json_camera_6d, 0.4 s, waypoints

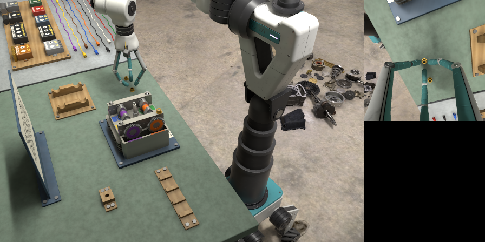R -189 -147 1251, 0 74 68, -92 -26 28, 23, tips 0 -18 199, 15 9 199, -15 10 199. Camera 777, 0 -74 -68
{"arm": {"position": [-0.189, -0.147, 1.251], "rotation": [-0.385, 0.623, -0.681, -0.923, -0.263, 0.282], "gripper": 0.023, "thumb": [0.000, -0.018, 0.199], "index": [0.015, 0.009, 0.199], "middle": [-0.015, 0.010, 0.199]}}

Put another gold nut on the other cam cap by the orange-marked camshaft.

{"arm": {"position": [-0.189, -0.125, 1.270], "rotation": [-0.353, 0.631, -0.691, -0.936, -0.240, 0.258], "gripper": 0.022, "thumb": [0.000, -0.018, 0.199], "index": [0.015, 0.009, 0.199], "middle": [-0.014, 0.009, 0.199]}}
